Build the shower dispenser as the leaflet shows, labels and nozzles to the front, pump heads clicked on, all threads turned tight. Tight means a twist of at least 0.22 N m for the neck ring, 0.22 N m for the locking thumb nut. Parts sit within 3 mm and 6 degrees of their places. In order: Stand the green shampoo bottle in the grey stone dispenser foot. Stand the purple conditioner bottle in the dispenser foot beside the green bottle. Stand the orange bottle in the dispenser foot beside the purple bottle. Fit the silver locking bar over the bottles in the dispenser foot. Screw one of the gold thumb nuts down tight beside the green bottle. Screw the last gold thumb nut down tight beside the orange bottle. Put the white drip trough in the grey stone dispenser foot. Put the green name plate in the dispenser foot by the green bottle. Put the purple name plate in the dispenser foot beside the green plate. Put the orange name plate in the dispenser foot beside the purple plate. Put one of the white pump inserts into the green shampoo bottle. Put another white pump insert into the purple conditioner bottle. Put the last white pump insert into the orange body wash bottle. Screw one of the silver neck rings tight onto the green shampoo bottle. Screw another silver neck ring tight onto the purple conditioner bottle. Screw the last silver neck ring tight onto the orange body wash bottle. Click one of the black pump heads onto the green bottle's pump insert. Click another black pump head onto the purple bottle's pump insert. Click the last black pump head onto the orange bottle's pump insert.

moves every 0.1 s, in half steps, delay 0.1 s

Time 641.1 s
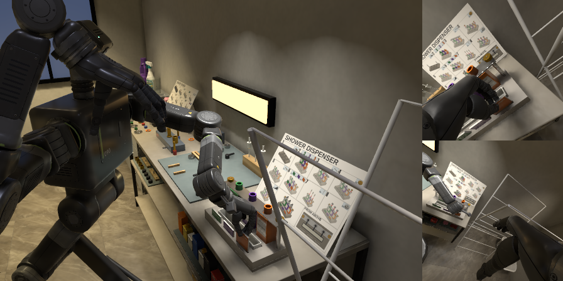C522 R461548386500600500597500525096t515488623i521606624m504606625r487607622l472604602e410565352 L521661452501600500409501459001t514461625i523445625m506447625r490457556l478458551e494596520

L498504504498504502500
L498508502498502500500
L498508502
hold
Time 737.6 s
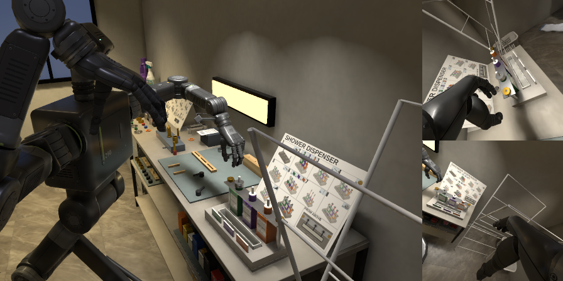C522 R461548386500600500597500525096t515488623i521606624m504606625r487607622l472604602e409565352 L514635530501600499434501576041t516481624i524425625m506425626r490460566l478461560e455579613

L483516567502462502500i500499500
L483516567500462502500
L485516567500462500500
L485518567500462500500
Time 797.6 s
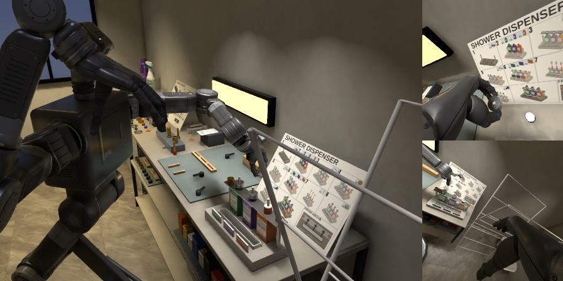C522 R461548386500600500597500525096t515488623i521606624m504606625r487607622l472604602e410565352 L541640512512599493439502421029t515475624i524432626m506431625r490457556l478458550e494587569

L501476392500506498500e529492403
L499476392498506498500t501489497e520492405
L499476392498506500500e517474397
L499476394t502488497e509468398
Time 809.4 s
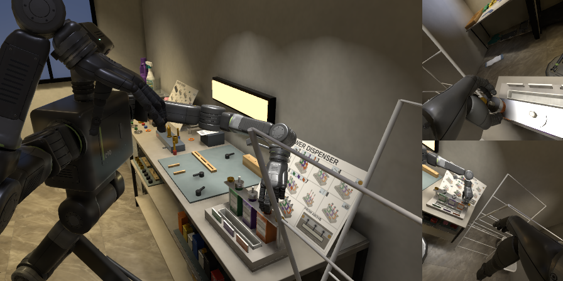C522 R461548386500600500597500525096t515488623i521606624m504606625r487607622l472604602e410565352 L542642464500600500529500596041t515482624i524426625m506425625r490460565l479460557e498594543

L498498502500414500500
L498496500498416500500
L496496500498420500500l501501501
L496498502498422500500
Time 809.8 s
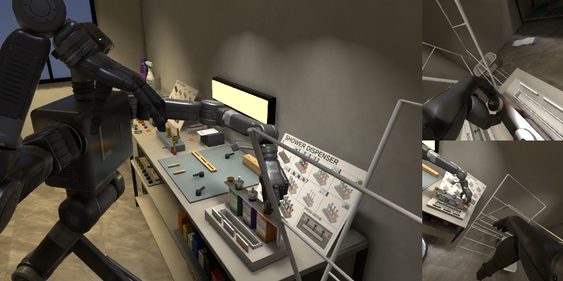C522 R461548386500600500597500525096t515488623i521606624m504606625r487607622l472604602e410565352 L542642464500600501469499595042t515482624i524426625m506425625r490460566l478460559e497591555

L498498502498420500500
L500498502500420500500
L500496502500416500500
L500498500500402500500
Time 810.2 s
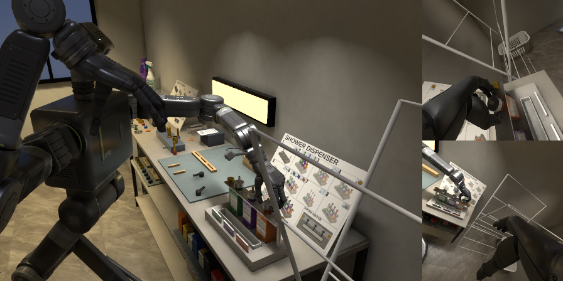C522 R461548386500600500597500525096t515488623i521606624m504606625r487607622l472604602e410565352 L542642464500600501422500563042t515482624i524426625m506425625r490460566l479461560e497588554

L500498500500390500500
L500498500500386500500e504504408
L498498502500386500500
L498498502502386500500
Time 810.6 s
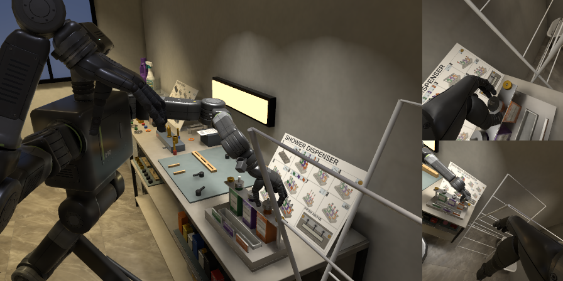C522 R461548386500600500597500525096t515488623i521606624m504606625r487607622l472604602e410565352 L542642464500600499401500489042t515482624i524426625m506425625r490460566l479461560e498589537

L498500502502386500500e484506381
L496500502502390502500e475494383
L496498504502402502500t500496500i500503500m500504500e471482393
L496496504502432500500t500495500i500504500m500505500
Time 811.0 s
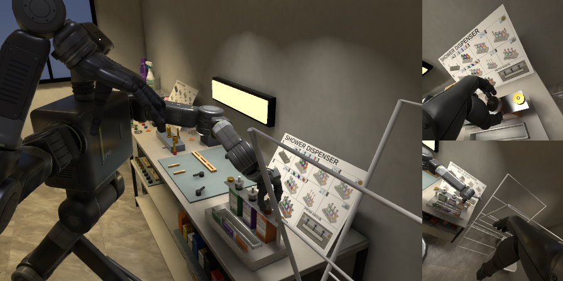C522 R461548386500600500597500525096t515488623i521606624m504606625r487607622l472604602e410565352 L542642464500600500439500420041t515482624i524426625m506425625r490460566l479461560e494589514

L496496502500466500500t500495500i500504500m500505500
L496498502500488500500t500495500i500504500m500505500
Lt500496500i500504500m501500500
L498500504500500500500t501490497i500504499m500505498l500500499
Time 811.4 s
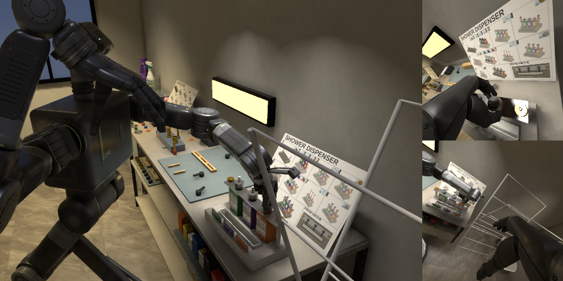C522 R461548386500600500597500525096t515488623i521606624m504606625r487607622l472604602e410565352 L542642464500600500460500408031t515477625i524431625m506430626r490460566l479461560e492588508

L498500502500506500500t502476492i499510497m500512495r500500497l500500497
L498498502500530500500t503473491i498511497m499514495
L498498502500558500500t501480494i499510497m500512496r500500497l501500497e523490559
L500498504500584502500t501481495i499510498r500500497l501499497
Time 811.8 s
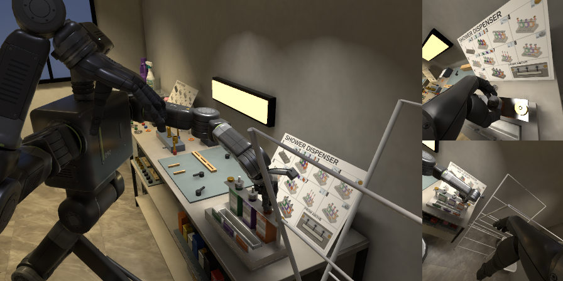C522 R461548386500600500597500525096t515488623i521606624m504606625r487607622l472604602e410565352 L542642464500600501447501415028t516474624i523431625m506431625r490460563l479461557e494588515

L500498504500602502500t500482495i499509498m500510497
L498498504498612500500t500481495r500500497l500500498e521484609
L498498502498612500500t500480494m499511497r500500497l500500498
L498498502500612500500t501479493i499510497l500500498
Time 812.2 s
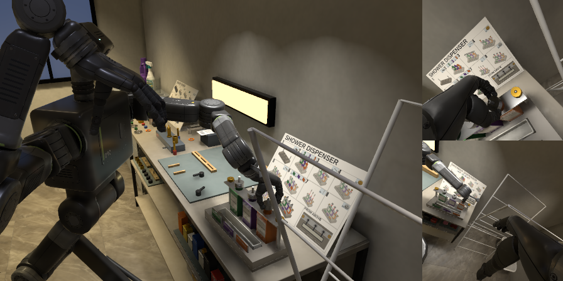C522 R461548386500600500597500525096t515488623i521606624m504606625r487607622l472604602e410565352 L542642464500600501403500474028t516474624i524432625m506431625r490460560l479460554e499585537

L498498502500612500500m500511496r500499498l500499498e498494592
L500498504498604502500t500480494i499509498
L500498504498598502500l500499499e493490558
L500498502498586500500r499499499l500499499
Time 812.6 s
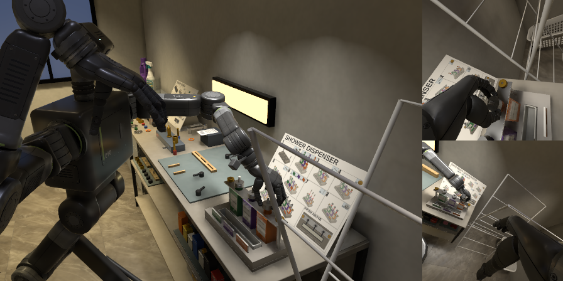C522 R461548386500600500597500525096t515488623i521606624m504606625r487607622l472604602e410565352 L542643464500600501414499551028t516474624i524432625m506431625r490459557l479460552e498583553

L500498502498576500500
L502498502498572500500
L502498502498572500500t500481495m500510497r500498499
L502498502500574500500
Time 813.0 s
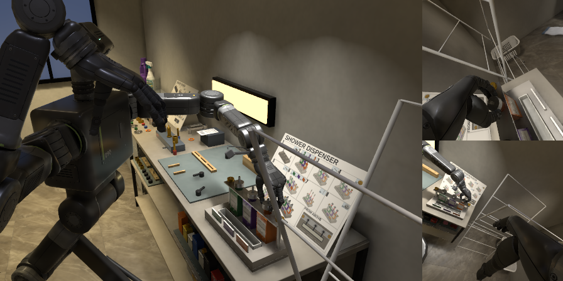C522 R461548386500600500597500525096t515488623i521606624m504606625r487607622l472604602e410565352 L542643464500600501454500589028t516474624i524432625m506431625r490458556l478459551e497586555

L500498502500576500500i499508498
L500498502500584500500t500481495m499509497e501542440
L500498502500594500500t500482495i499507498
L498498500500584500500t500491498i499504499m500505498
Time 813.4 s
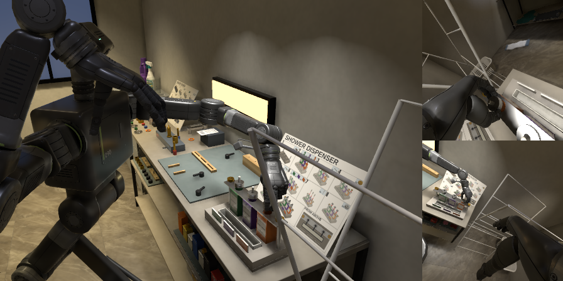C522 R461548386500600500597500525096t515488623i521606624m504606625r487607622l472604602e410565352 L542643464500600501511499599028t516475624i524432625m506431625r490457556l478459551e498594543

L498498500498556500500t499500500i500501500m501500500
L498498500500528500500t500501500i500499500m501499500
Lt499500500i500498500m500498500
Lt499501500i500497500m500497500
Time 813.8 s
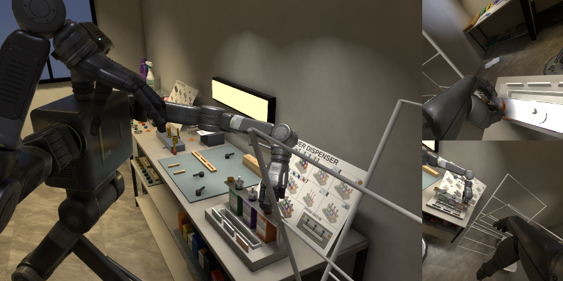C522 R461548386500600500597500525096t515488623i521606624m504606625r487607622l472604602e410565352 L542643464500600499545501589032t517478624i524431625m507431625r490457556l478459551e497593533

Lt499501499i500497500m500496500
Lt499503499i500496500m500496500r500502504l500500502
Lt499503500r500501503l500501503
L498498504500496500500i500498500r500502507l501502506
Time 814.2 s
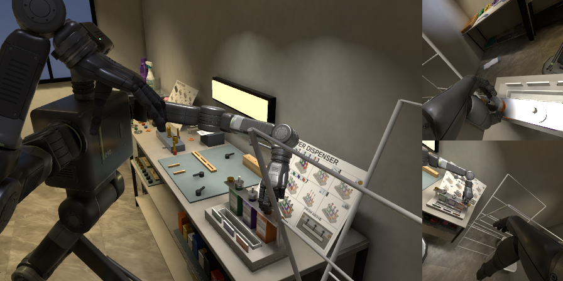C522 R461548386500600500597500525096t515488623i521606624m504606625r487607622l472604602e410565352 L542643464500600500545500589039t516480624i524427625m507426625r490458558l478459552e497593533

L498498504500476500500
L500498504500452500500i500499500r500500504l500500503
L498498504500430500500t500499500r500500502l500500502
L498496504500416498500r500500502l500500502e496494586
